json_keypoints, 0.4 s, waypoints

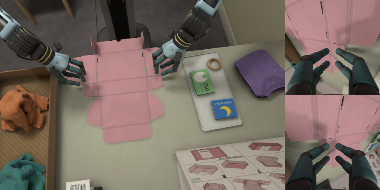R 537 -153 854, 22 49 -84, -12 87 47, 14, tips 19 -15 131, 19 15 131, -19 15 131, -19 -15 131. L 538 162 854, 21 -49 -85, 13 87 -47, 14, tips 19 15 131, 19 -15 131, -19 -14 131, -19 15 131. Base. Camera 865 67 1507, -33 2 -94, 12 99 -2
{"right": {"points": [509.9, -211.3, 955.2, 538.6, -167.6, 845.9, 534.4, -138.1, 861.8], "thumb": [18.6, -15.1, 130.8], "index": [18.6, 14.8, 131.2], "middle": [-18.6, 15.3, 131.4], "ring": [-18.6, -15.2, 131.4]}, "left": {"points": [512.8, 220.4, 955.3, 540.5, 177.1, 845.5, 536.1, 147.1, 861.6], "thumb": [18.6, 15.4, 131.1], "index": [18.6, -15.2, 131.0], "middle": [-18.6, -14.5, 131.2], "ring": [-18.6, 14.8, 131.1]}, "base": [0.0, 0.0, 0.000]}

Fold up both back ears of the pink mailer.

{"right": {"points": [546.1, -223.5, 914.1, 575.7, -178.5, 805.5, 571.3, -148.5, 822.2], "thumb": [18.6, -15.6, 130.2], "index": [18.6, 14.7, 131.2], "middle": [-18.6, 15.2, 131.5], "ring": [-18.6, -15.2, 131.5]}, "left": {"points": [549.5, 233.3, 916.2, 578.2, 188.4, 807.3, 573.8, 158.8, 823.7], "thumb": [18.6, 15.4, 130.4], "index": [18.6, -14.9, 131.4], "middle": [-18.6, -14.8, 131.3], "ring": [-18.6, 14.6, 130.9]}, "base": [0.3, -0.2, 0.000]}
